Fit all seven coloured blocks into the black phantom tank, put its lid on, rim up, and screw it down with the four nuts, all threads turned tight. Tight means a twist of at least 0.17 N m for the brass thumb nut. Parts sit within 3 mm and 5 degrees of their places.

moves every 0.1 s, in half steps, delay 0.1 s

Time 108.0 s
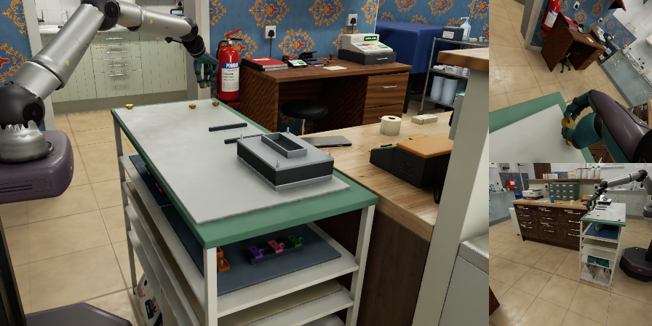C523 R463584641501600500548500588016t515531624i525562625m506562624r490542556l478542551e404517543

R564462380500482500500e537440422
R571482367501480502500t504529488i497483494m500487494
R573494362500480500500t504531487i497482493m500486494
R574498361500478500500t504532486
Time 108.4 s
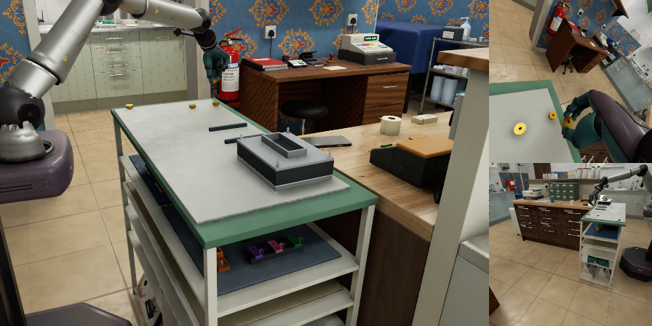C523 R475580620501600500538500593015t515531624i525561625m506562624r490543556l478542551e411507528

R574498361500478500500t504534484i496481492m499484493
R576496360500478500500t503527489i495484494m499487494
R574496361500478500500t503521493i496487496m500490496
R574498361500478500500t503520493m500491496
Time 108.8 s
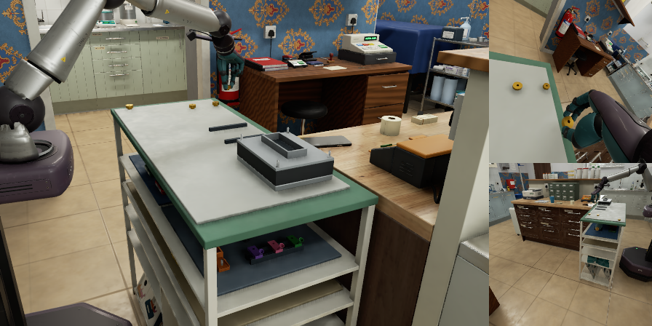C523 R489580595501600500525500597016t515531624i524562626m506562625r490543556l478542551e420503512

R574498361499478503500t503519493i497487495
R576498360499480503500t502518494i497488496m500492497
R576498360500480500500i497489496m500493497e546522443
R574498361500478500500t502522492i498486495m500491496e545526445
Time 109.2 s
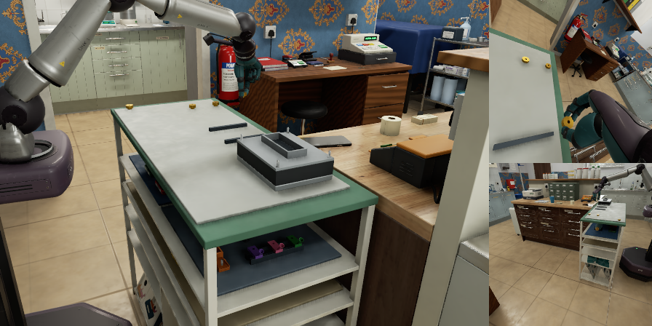C523 R502580571501600500513500599016t516531624i524562626m506562625r490543556l478542551e428505500

R574498361500478500500t502524492m500490496e549534448
R576498360500478500500t502525490i498485494m500489495
R576498360500480500500t502526490
R576498360500480500500t503525490
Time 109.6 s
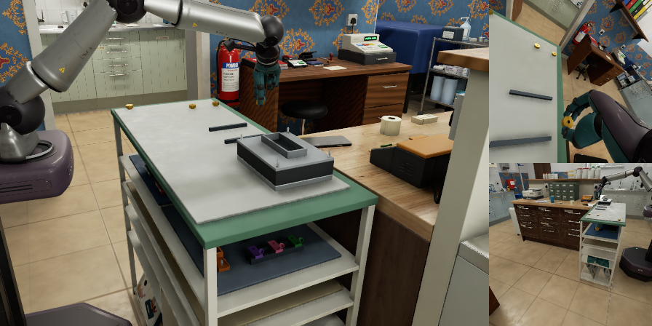C523 R516580547501600500499500600016t515531624i525561625m506562625r490543556l478542551e437512490

R574498361498480501500
R570502366498480501500
R555516392498482501500t503528489i496484494m499488495
R538530424500488500500t504531487i496482493m499486494
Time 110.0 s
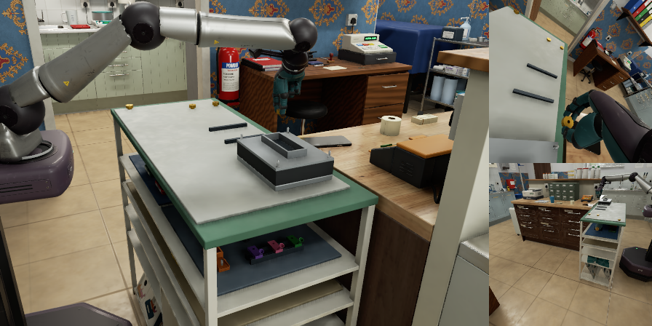C523 R529581522500600500486500599016t515531624i524562625m506562625r490543556l478542551e448527483

R519528460t504532486m499486493
Rt504531487
Rt504530487m500487494
hold
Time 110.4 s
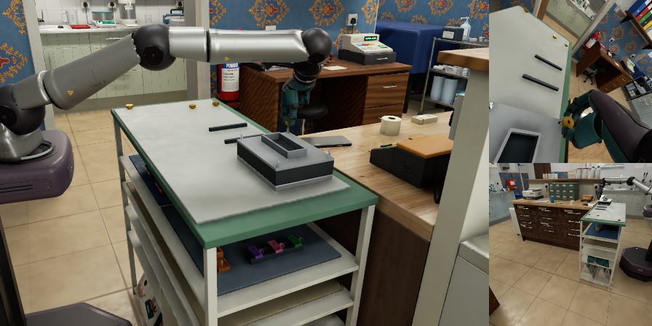C523 R531584519501600500485500599015t515531624i524562625m505561624r490543556l478542551e451533481

hold
Rt503529488m501488495
hold
hold
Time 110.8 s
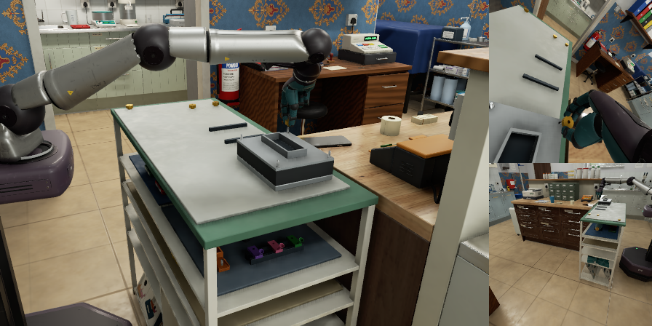C523 R531584519501600500485500599015t516531624i524562625m506561625r490543556l478542551e451533481

Rt502528489i497483494m500488495
Rt502527490i497484494m500489495
Rt502526490
Rt502522492i497486495m500491496
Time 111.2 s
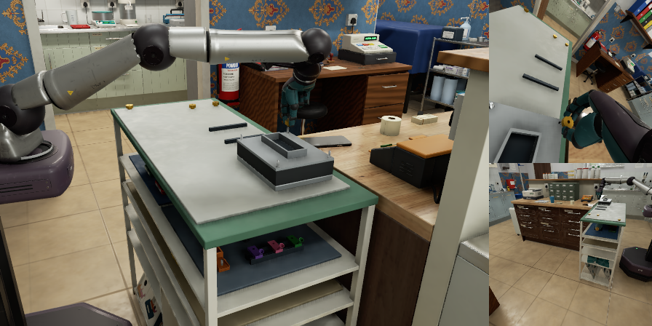C523 R531584519501600500485500599016t515531624i524562626m506562625r490543556l478542551e451533481

Rt501516495i498489496m500494497
hold
hold
Rt502519494m500492497
R496500500t503522492i497487495m500491496
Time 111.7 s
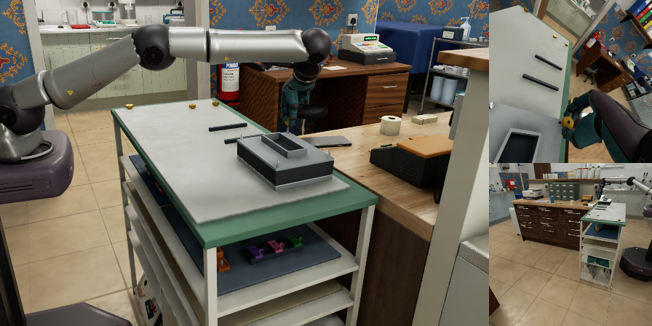C523 R531584519501600500485500599017t514530624i524561625m506562624r490543556l478542551e451533481

Rt503524491m499490496
Ri497486495
Rt503525491
Rt504526490i498485494m500489495
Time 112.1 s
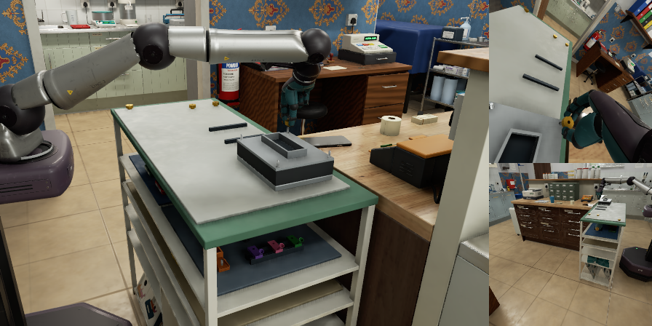C523 R531584519501600500485500599016t515531624i524562625m506562624r490543556l478542551e451532481

hold
R496498500t503525490
R492500502
R492504502
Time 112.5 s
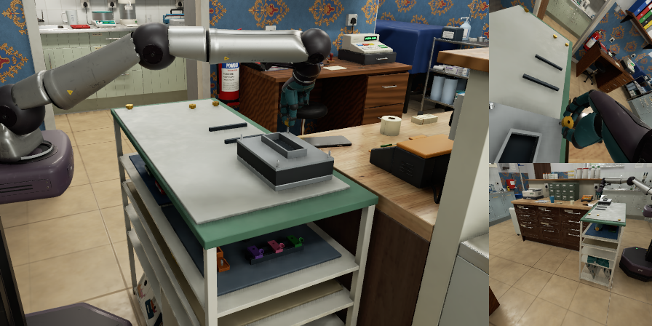C523 R530584519501600500485500599016t515531624i525561625m506562624r490543556l478542551e450532481

R494508501t503524491i496486495m500490496
R496508500
R497510499
R497508499
